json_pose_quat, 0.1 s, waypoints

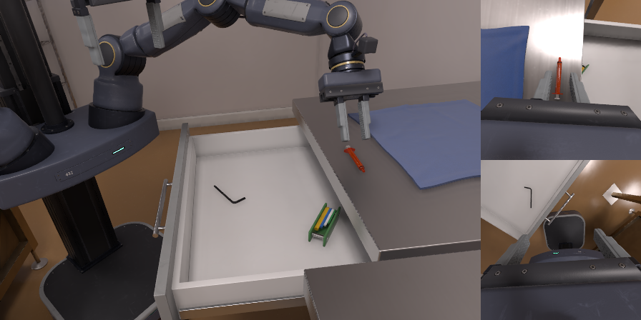R 445 8 393, 0 0 -100, 0 -100 0, 110. L 745 270 199, 40 -41 -82, -71 -70 0, 30. Camera 973 -307 516, -58 62 -52, 76 65 -7
{"right": {"position": [0.445, 0.008, 0.393], "rotation": [0.001, 1.000, 0.000, -0.001], "gripper": 0.110}, "left": {"position": [0.745, 0.270, 0.199], "rotation": [0.117, 0.881, -0.366, 0.275], "gripper": 0.030}}

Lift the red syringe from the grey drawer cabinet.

{"right": {"position": [0.446, 0.008, 0.393], "rotation": [0.000, 1.000, 0.000, 0.000]}, "left": {"position": [0.747, 0.268, 0.186], "rotation": [0.115, 0.880, -0.367, 0.278]}}
